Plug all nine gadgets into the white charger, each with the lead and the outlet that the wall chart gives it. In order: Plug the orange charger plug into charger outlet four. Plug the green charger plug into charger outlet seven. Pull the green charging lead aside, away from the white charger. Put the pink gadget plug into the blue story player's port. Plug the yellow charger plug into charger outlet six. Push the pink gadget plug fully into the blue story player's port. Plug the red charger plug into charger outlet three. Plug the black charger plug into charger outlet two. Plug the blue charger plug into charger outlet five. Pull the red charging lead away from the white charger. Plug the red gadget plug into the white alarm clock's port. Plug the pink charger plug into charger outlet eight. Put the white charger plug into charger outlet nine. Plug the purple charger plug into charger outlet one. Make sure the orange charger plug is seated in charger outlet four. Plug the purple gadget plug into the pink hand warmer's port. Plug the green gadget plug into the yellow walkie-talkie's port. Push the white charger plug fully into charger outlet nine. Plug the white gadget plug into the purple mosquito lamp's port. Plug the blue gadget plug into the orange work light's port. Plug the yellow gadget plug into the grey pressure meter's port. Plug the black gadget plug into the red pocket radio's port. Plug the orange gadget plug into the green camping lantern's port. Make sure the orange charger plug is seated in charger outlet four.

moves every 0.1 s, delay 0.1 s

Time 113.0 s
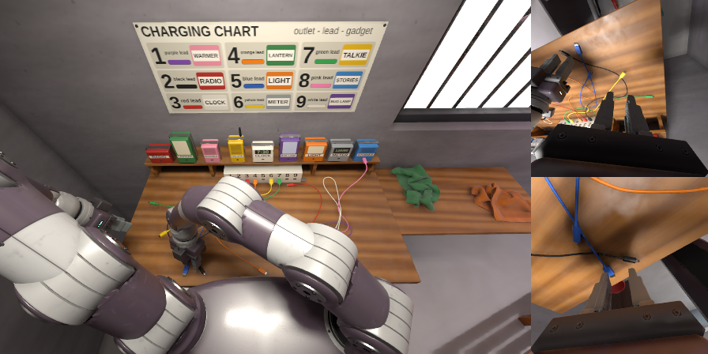C552 R437688304492597476593499464033e485585296 L398650321520595524412507547023e423542283 E500552

R492504499500497502500
hold
R500499500
hold
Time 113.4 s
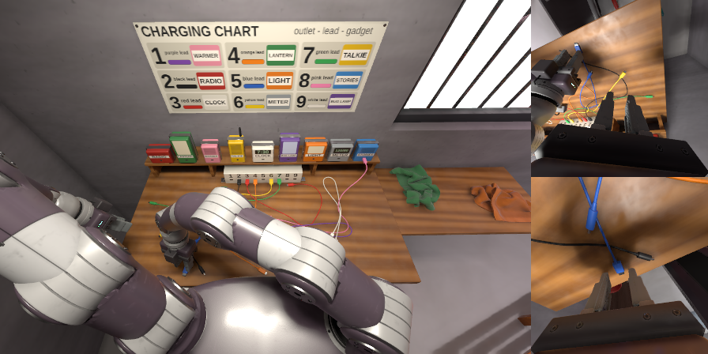C552 R433689304492597475595500468033e484587296 L398650321520595524412507547023e423542283 E500552

hold
hold
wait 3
R502499499 L502498499
hold
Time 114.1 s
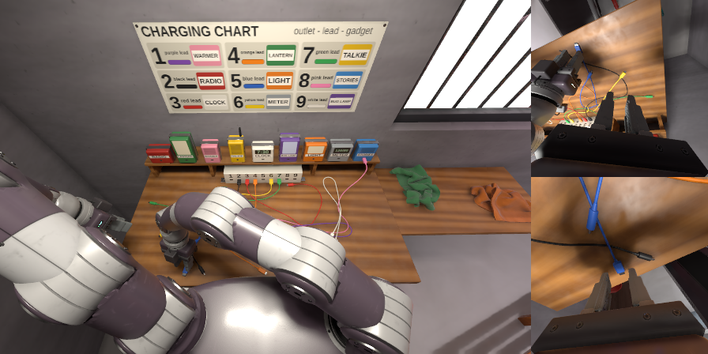C552 R433689304492597475595500468033e484587296 L398650321520595524412507547023e423542283 E500552

hold
hold
R501505500500499500500
R501510500
R501514501501499500500
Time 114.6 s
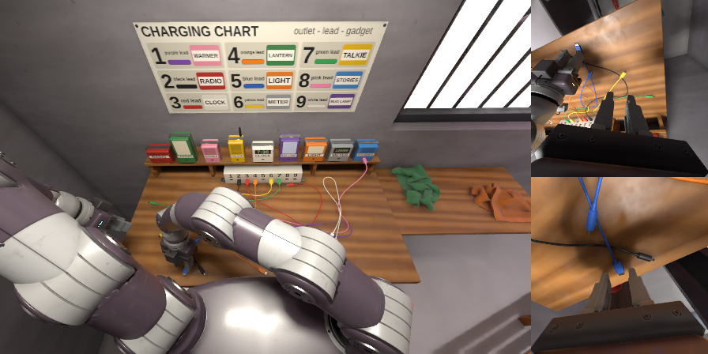C552 R433691304492597475595500469033e483589296 L398650321520595524412507547023e423542283 E500552

R501516501
R501512500
R502508499
hold
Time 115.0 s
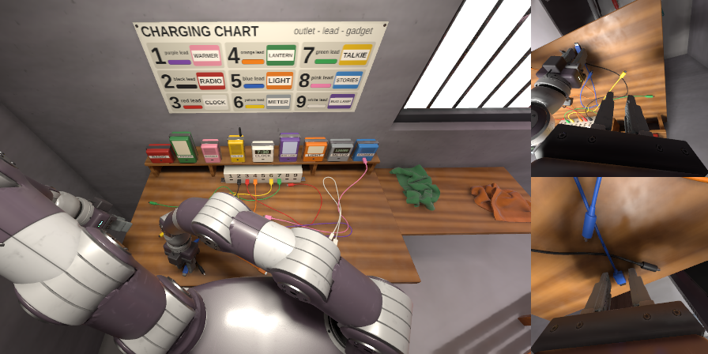C552 R434697305492597476595500470033e482593297 L398650321520595524412507547023e423542283 E500552

hold
hold
R500499500500500500467
hold
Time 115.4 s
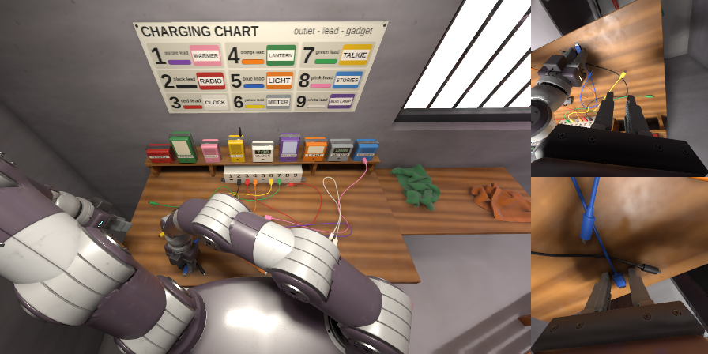C552 R434698305492597476595500470031e482593297 L398650321520595524412507547023e423542283 E500552

hold
hold
hold
hold
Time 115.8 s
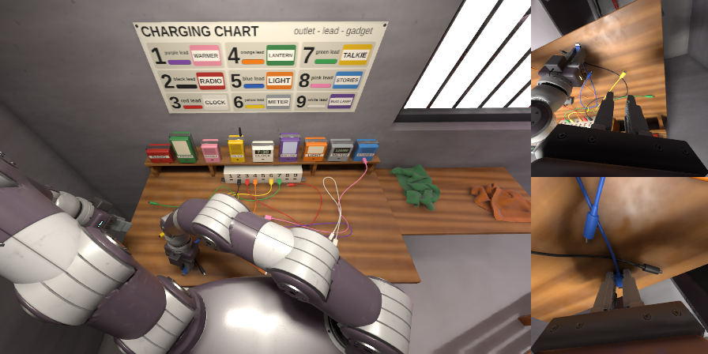C552 R433698305492597476595500470016e482594297 L398650321520595524412507547023e423542283 E500552

hold
R501495499
R501490499
R502484502500503500500
